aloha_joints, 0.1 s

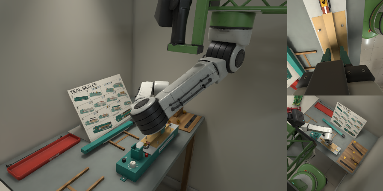R joints -72 66 114 131 -57 -89 26, 580 -4 89, 0 0 -100, -100 1 0, 32. Torso joints 482. Base. Camera 208 762 617, 49 -79 -37, -84 -54 3
[-1.255, 1.156, 1.985, 2.278, -0.997, -1.554, 0.459, 0.34, 0.482, 0.000, 0.000, 0.000]

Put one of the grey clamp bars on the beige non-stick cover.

[-1.194, 1.164, 1.897, 2.339, -1.064, -1.635, 0.380, 0.27, 0.482, 0.000, 0.000, 0.000]
